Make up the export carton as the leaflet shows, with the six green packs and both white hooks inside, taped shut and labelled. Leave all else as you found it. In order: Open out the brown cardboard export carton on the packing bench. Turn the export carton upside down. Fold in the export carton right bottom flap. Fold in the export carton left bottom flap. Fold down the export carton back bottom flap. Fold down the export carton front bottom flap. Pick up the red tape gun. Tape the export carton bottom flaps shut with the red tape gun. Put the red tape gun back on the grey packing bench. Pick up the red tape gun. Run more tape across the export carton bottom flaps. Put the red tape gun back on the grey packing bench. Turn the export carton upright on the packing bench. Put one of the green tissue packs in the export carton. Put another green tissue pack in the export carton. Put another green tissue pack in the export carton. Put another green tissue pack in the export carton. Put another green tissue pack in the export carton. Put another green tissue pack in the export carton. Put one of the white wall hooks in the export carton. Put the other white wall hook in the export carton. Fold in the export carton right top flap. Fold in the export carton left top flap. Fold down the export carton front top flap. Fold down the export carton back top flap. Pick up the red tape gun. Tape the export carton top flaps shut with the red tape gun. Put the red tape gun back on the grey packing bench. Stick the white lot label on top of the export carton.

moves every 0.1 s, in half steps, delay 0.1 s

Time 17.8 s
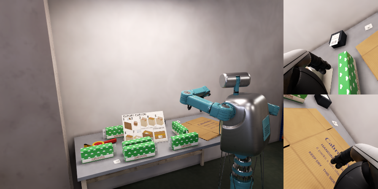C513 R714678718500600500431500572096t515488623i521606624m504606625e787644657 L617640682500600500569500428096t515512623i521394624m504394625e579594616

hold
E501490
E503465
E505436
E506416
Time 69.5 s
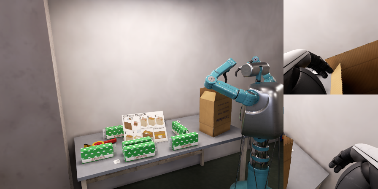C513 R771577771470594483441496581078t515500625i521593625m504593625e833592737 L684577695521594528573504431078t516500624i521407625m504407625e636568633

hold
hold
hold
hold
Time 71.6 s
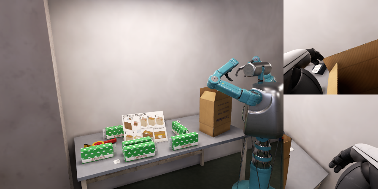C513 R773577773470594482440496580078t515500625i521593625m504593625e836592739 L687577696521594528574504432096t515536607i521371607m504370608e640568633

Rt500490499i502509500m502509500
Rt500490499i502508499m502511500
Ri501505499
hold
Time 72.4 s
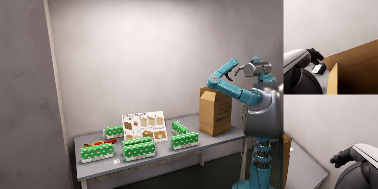C513 R773577773470594483440496580096t515488623i524606624m506606625e836592739 L687577696521594528573504432096t515536607i521371607m504370608e640568633

R485512500504488501500 L491508510500520506500e487498475
R481516500506484502500 L488508511500526508500e484502472
R477520501508480502500 L485512514501532511500e484506472
R475520500510478503500 L484512516500534513500e481518479
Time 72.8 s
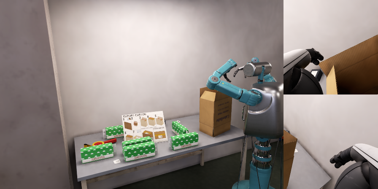C513 R770580773471594483432492573096t515488623i524606624m506606625e836594739 L685579697520595524561507421096t515536607i521371607m504370608e638568629

R475520500510478503500 L484512516501534511500e485524489
R475520500507478504500 L484512516501534511500
R475520500507478504500 L483512514501536511500
R475520499510478503500 L485512514501536511500
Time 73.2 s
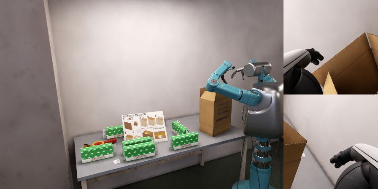C513 R764584773471594484421486560096t515488623i524606624m506606625e836596739 L681581701517597520538512408096t515536607i521371607m504370608e634573626

R477520499510478503500 L485512514500534513500
R477522501508478502500 L484512516500534513500
R477522501508478502500 L484512516501534511500
R475520500509478505500 L485512514501534511500
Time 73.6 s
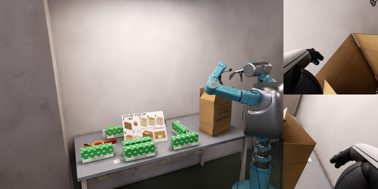C513 R759589773472595486413481545096t515488623i524606624m506606625e836597740 L678584704513598516511514402096t515536607i521371607m504370608e633578626

R475520500509478505500 L485512514500534513500
R475520500508480502500 L487512515500534513500
R475520500508480502500 L487514515500534513500
R475520500509478505500 L485512514501536511500
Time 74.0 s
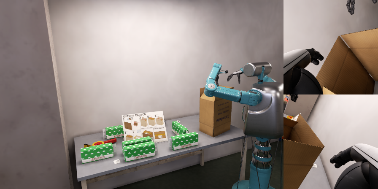C513 R753593773472595487407476529096t515488623i524606624m506606625e835597740 L674587707508599513485514402096t515536607i521371607m504370608e632583627

R477520501509478505500 L485512514501536511500
R477520501510478503500 L485512514500534513500
R475520500510478503500 L485514514500534513500
R475522499508478502500 L485514514500534513500
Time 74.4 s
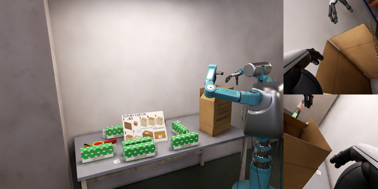C513 R748597773471595489404472511096t515488623i524606624m506606625e834594741 L671589710502599512459512410096t515536607i521371607m504370608e633586630

R475520499508478502500 L485512514500534513500
R475520500508478502500 L485512514500534513500
R475520500510478503500 L487512515500534513500
R477522501510480503500 L485514514500534513500
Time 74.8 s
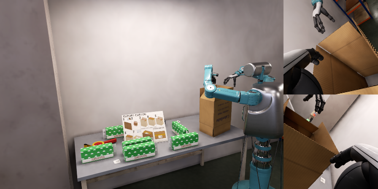C513 R743602773471595490405471493096t515488623i524606624m506606625e832590742 L667592713496599512436507424096t515536607i521371607m504370608e635588635

R477520501507480504500 L486512512501534511500
R479518500507482504500 L488510511501530511500
R484514499506486502500 L491508510501522509500
R490508499504490501500 L494506506500514506500
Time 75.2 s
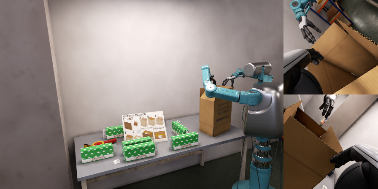C513 R738606773470595491408469478096t515488623i524606624m506606625e829586744 L664595716492599514420502441096t515536607i521371607m504370608e638588640

L497502503499508502500
hold
R500500500 L500500500
hold
hold
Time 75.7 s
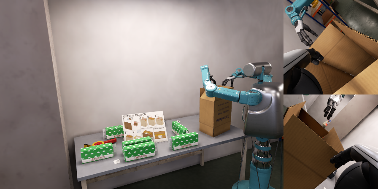C513 R737607773470595492408469475096t515488623i524606624m506606625e827584745 L664595716491599514416500445096t515536607i521371607m504370608e639587641

hold
R498502499 L502514501e495504494
R495504496 L504530501e491514489
R488506492 L507552504
R483508488 L510572507
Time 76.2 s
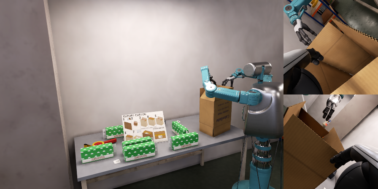C513 R736607773470595492408469475096t515488623i524606624m506606625e827584745 L664598716491599514417500445096t515536607i521371607m504370608e638589640

R481508488 L510584507
R481508488 L513588506
R478508485 L513584506
R472510481 L510576507
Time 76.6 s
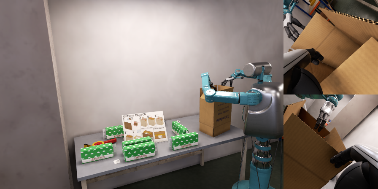C513 R732609770470595492408469475096t515488623i524606624m506606625e826583745 L666615718491599514417500445096t515536607i521371607m504370608e636600639

R460512473 L507556504
R448516465 L506534502
R439526460 L504518501t499500500
R437542459i502503499
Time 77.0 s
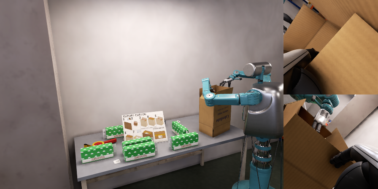C513 R724611765470595492408469475096t515488623i522603625m506606625e823580746 L668626719490598514417500445096t514537606i521371607m504370608e636606638

R446556466i503504499 L501512504501500498500t500499500
R458564472i502504499 L501504504t500499500
R472558483i500501500m501505500 L497482501t501499500
R484542491501498498500 L494456498t503499500
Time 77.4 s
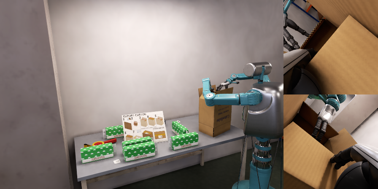C513 R713621757469595492408468475096t515488623i524607624m506603625e817578749 L668627719489598514417498444096t513537606i521371607m504370608e636606638

R493524496m501503500 L497434497t502500500e499458504
L503428499
Ri500499500 L522440511
Rm500498500 L541462523
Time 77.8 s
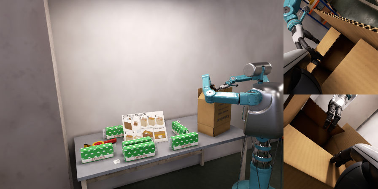C513 R711626756469595492409468475096t515488623i524607624m506609625e815579750 L668615718490598515417500445096t515536606i521371607m504370608e637599639

L553494531497500497500
Ri500498501m500497501 L552522533495500496500
R502502501m500496501 L543552530493500496500
R503498503 L531568527491500495500
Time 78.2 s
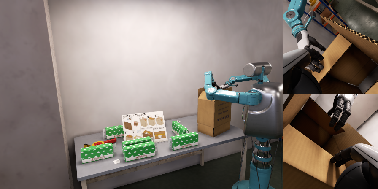C513 R711626756469595492409468475096t515488623i524607624m506609624e815579750 L678612724492599512417500445096t515536606i521371607m504370608e642596647

R510482509m500495501 L521574526492500493500
R517462518 L515572526492500493500
R523444526m500496501 L507570523492500493500t499499501
R526434529i500501500m500501500 L502572520491500495500
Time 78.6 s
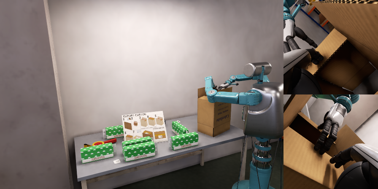C513 R713622758470595492408469474096t515488623i524605625m506605625e816578749 L683626729496600506417500445096t516537605i521370607m504368607e647603652

R523440526 L499562516493500496500t499499502
R517454520 L496548511495500496500m499503502
R508474513 L496528505
R503490505 L497516503t499499501e500498500
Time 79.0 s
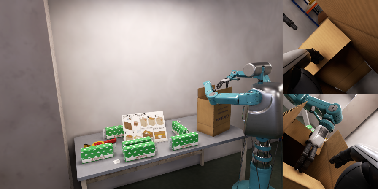C513 R718610763470595492408469474096t515488623i524605625m506606626e818576748 L684638733500600501417501445096t515537606i521370607m504368607e651608655

L497508501
R500500500 Lm500502502
hold
hold
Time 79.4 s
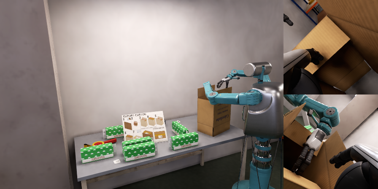C513 R719608763470595492408469474096t515488623i524604625m506606625e818576747 L684639733500600501417500445096t515536606i521370607m504370608e651608654

hold
Lt499499500m499500500
hold
hold
hold
Lt499499501
hold
hold
Lm500499500
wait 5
Lm500499499
R499500502 L498502499t499500500
R499498504 L498498499
R501488511 L499482497
R503476518 L501460496502500501500
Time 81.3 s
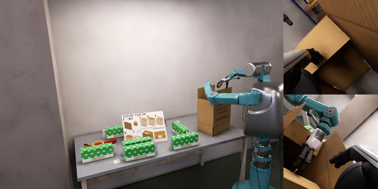C513 R718608764470595492408469474096t515488623i524604625m506606625e818576747 L683639733500600500417500444096t515536606i521370607m504370608e651608654

R504462528 L504436493505500504500
R506454533 L507418490505500504500t501500500
R505458531 L511412485507500504500
R503466524 L517414480509500505500
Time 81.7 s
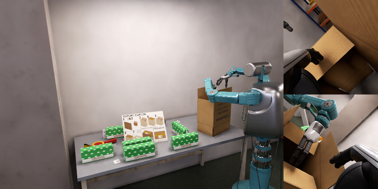C513 R719601769470595492408469474096t515488623i524604625m506606625e816573748 L684627732498600503417500444096t514536606i521370607m504369608e650602654

R502482515 L521418473512500508500
R502492507 L527420469514500509500e485454483
L537428461517500512500e486458483
R497500501 L545438456519500512500e488466484
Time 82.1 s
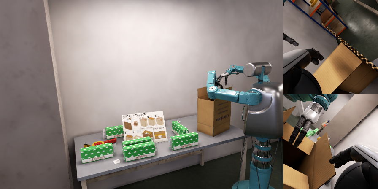C513 R720596773470595491408469474096t515488623i524604625m506606625e813571748 L689608727492599512417500444096t515536606i521370607m504369608e647593652

R490502505e490504505 L552454447521502513500e485472481
R480506510e480506510 L556470442521500513500
R462510520e464504516 L553488437519500512500m500500501
R450510526e450506520 L547500437515500511500
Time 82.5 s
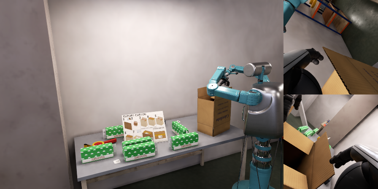C513 R718596774470595491408469474096t515488623i524604625m506606625e811571749 L699598716482595527417500444096t515536606i521370607m504369608e644586647

R454510525 L535508450510502507500m500501500
R467508519 L521506467
R484504510 L511504485502500501500
hold
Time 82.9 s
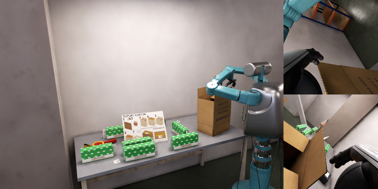C513 R709598779471595491408469474096t515488623i524604625m506606625e801572752 L707598706477591535417500445096t515536606i521370607m504370608e642584644

hold
R500500500 L500500500
R498502499 L499502502
R495510496 L498510508496500499500
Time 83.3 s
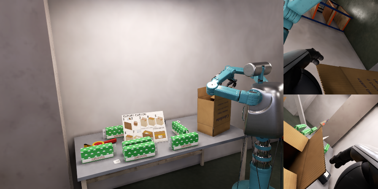C513 R708598779470595492408469474096t515488623i524604625m506606625e801572752 L708598705476590535417500444096t515536606i521370607m504370608e642584644

R492524493 L495522517495500496500
R490540486500498500500 L488536530494498494500
R491548476 L480546544492498493500
R504546459500498500500 L472544556493498496500
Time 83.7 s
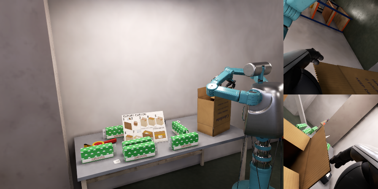C513 R706603777470595492409469474096t515488623i524604625m506606625e801573753 L706603709479592532417500444096t515536606i521370607m504370608e642588645

R521540446 L466538561494498498500
R534540439 L460540561
R538546441i502501500 L458548560500498500500m496502502
R533558449 L463558551m496503503
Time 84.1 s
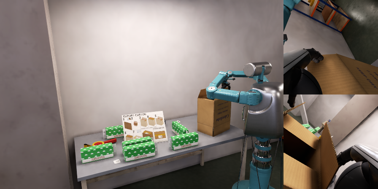C513 R710611768469595492409468474096t515488623i521607624m506606625e810577752 L700611720482594529417501444096t515536606i521370607m508368606e643594648

R525566460 L473562540m495503504
R515558471 L482552524m495503503
R507544483i504496502 L488538513m495504503
R502526492i505495502 L491522508
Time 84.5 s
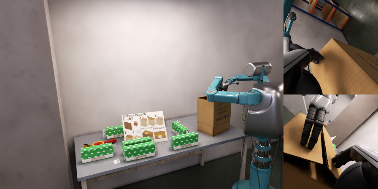C513 R715622760469595492409467475096t515488623i522609623m505607625e819583749 L695622728481594529417501444096t516537605i521370607m504368608e644601649

R501514496 Lt498499501
Ri503496501m502497500
Rm502497501 Lm500501501
Rm502497501 Li500502502m501501501
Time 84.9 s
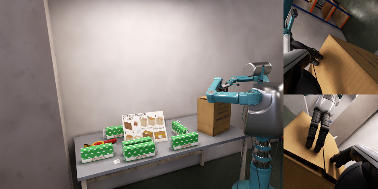C513 R716625759469595492409468474096t515488623i525606624m506608625e819584749 L694624729481594529418501443096t515537606i521369606m501371609e644602649

Ri501498501 Lt499499501m502501500
hold
R501504503i500499500m501498500 L498502499m502501500
R502496507i500499500 L501496496i500503502m502500500
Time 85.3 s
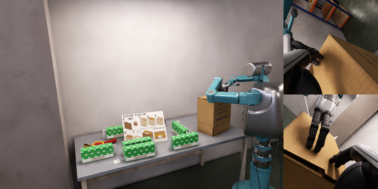C513 R716625758469595491409468474096t515488623i525605625m507607625e819584749 L694624729481594529418501443096t515536606i521369606m503371609e644602649

R502484515 L503484490
R504466526i499500500m499498501 L507466483i500503502m502500499
R508452534m499500500 L507454473m502500500
R516444535m499501500 L499448458i499500500
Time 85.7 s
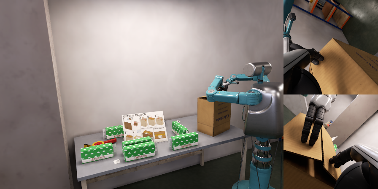C513 R716619762470595491409468473096t515488623i525604625m507605626e818583750 L695619727481594529418501443096t514536606i521372608m504370608e644600648

R523442534i499502499 L487446448t501500500i500499499
R530440532 L477446440i500498499
R533440529m500501500 L472448435m499500499e468470454
R533444523500502500500 L468454435498496499500m499499500
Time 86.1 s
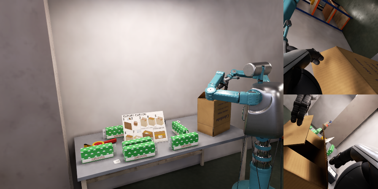C513 R722607769470595491409469473096t515488623i523602626m507606625e818580749 L692607715481594529418501443096t515536607i521370607m505370609e639595643

R527452515501504498500 L465460439499490497500
R519466500499510496500 L463468444497482495500
R509476486500514494500 L461476450498474493500
R505484478500518494500 L460484454499468491500
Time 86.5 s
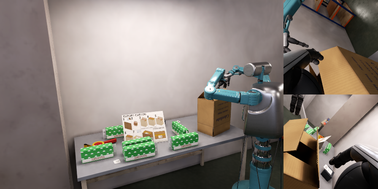C513 R727598771472596493407471478096t515488623i523601626m507606626e820578747 L684599702480594526424502435096t515536607i521370607m504369608e633590632

R502488473500518494500 L459486458499466489500
R501490471499518496500 L458486460499464489500
R501490471499518496500 L459486458499464489500
R501488471500520494500 L459488458499464491500
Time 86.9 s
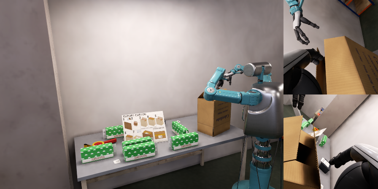C513 R727595765475597496404474491096t515488623i523601626m507606626e824578745 L675596692482596522443508418096t515536607i521370607m504369608e628589620

R501488471500520494500 L459488458499466491500
R501488471500518494500 L459488458499466489500
R501490471498518493500 L459488458499464489500
R501490471498518493500 L459486458499464491500
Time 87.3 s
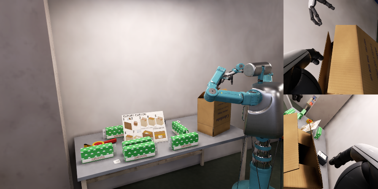C513 R728593759479598499402479505096t515488623i523601626m507606626e826577743 L667594683484597517467511406096t515536607i521370607m504369608e626589609

R503490471500518494500 L459486458499464491500
R502488473500518494500 L457486457499464489500
R500488473500518494500 L457488457499466489500
R499488470499518496500 L459488458499466491500
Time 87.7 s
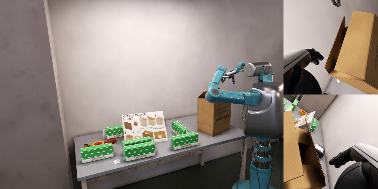C513 R729590753484599501403484519096t515488623i523601626m507606626e826574742 L658591673488598513495512401096t515536607i521370607m504369608e625587598

R501490471499520496500 L459488458499464491500
R503490471498520493500 L459486458499464489500e508490454
R501488471498518493500e492474493 L459486458499466489500e508492454
R500488473500516494500 L461488458499468491500
